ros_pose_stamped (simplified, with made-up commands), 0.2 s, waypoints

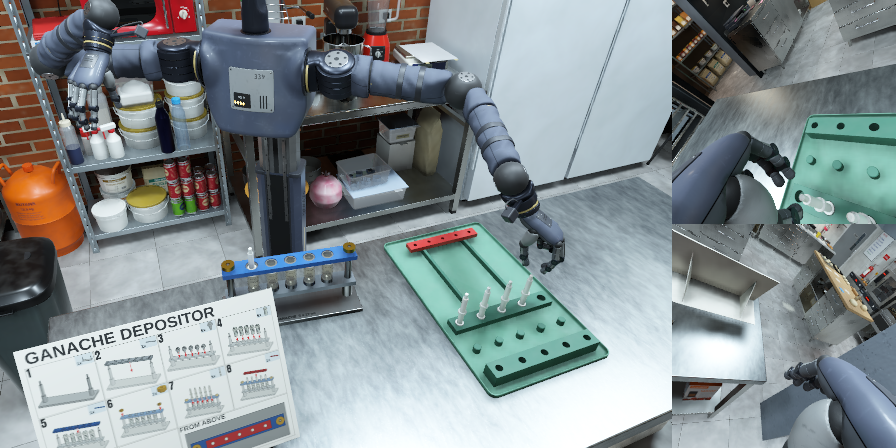R 379 -271 402, 0 0 -100, 100 0 0, 96, tips 15 -12 123, 21 106 124, 4 106 125, -13 107 122, -28 104 102. L 410 761 152, 0 0 -100, -24 -97 0, 25, tips 16 -27 124, 24 -67 126, 7 -67 125, -10 -40 66, -21 -39 60. Base. Camera 1350 443 914, -79 -13 -60, -18 98 2
right_pose: {position: {x: 0.3785, y: -0.2707, z: 0.4019}, orientation: {x: -0.707, y: -0.707, z: 0.000, w: 0.000}}
right_gripper: {position: 0.0960}
right_thumb: {thumb_x: 0.0149, thumb_y: -0.0121, thumb_z: 0.1231}
right_index: {index_x: 0.0211, index_y: 0.1057, index_z: 0.1242}
right_middle: {middle_x: 0.0039, middle_y: 0.1063, middle_z: 0.1253}
right_ring: {ring_x: -0.0125, ring_y: 0.1067, ring_z: 0.1216}
right_little: {little_x: -0.0282, little_y: 0.1044, little_z: 0.1022}
left_pose: {position: {x: 0.4104, y: 0.7611, z: 0.1519}, orientation: {x: 0.993, y: -0.119, z: 0.001, w: 0.002}}
left_gripper: {position: 0.0253}
left_thumb: {thumb_x: 0.0155, thumb_y: -0.0266, thumb_z: 0.1241}
left_index: {index_x: 0.0239, index_y: -0.0669, index_z: 0.1256}
left_middle: {middle_x: 0.0066, middle_y: -0.0667, middle_z: 0.1253}
left_ring: {ring_x: -0.0101, ring_y: -0.0402, ring_z: 0.0659}
left_little: {little_x: -0.0211, little_y: -0.0394, little_z: 0.0596}
base: {forward: 0.0000, left: 0.0000, turn_left: 0.000}

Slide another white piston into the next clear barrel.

right_pose: {position: {x: 0.3789, y: -0.2705, z: 0.4018}, orientation: {x: -0.707, y: -0.707, z: 0.000, w: 0.000}}
right_thumb: {thumb_x: 0.0149, thumb_y: -0.0120, thumb_z: 0.1231}
right_ring: {ring_x: -0.0126, ring_y: 0.1067, ring_z: 0.1216}
left_pose: {position: {x: 0.4108, y: 0.7590, z: 0.1247}, orientation: {x: 0.993, y: -0.119, z: 0.000, w: 0.003}}
left_gripper: {position: 0.0256}
left_thumb: {thumb_x: 0.0156, thumb_y: -0.0262, thumb_z: 0.1241}
left_index: {index_x: 0.0238, index_y: -0.0672, index_z: 0.1256}
left_middle: {middle_x: 0.0066, middle_y: -0.0675, middle_z: 0.1253}
left_ring: {ring_x: -0.0102, ring_y: -0.0403, ring_z: 0.0653}
left_little: {little_x: -0.0214, little_y: -0.0395, little_z: 0.0590}
base: {forward: -0.0001, left: 0.0000, turn_left: 0.000}
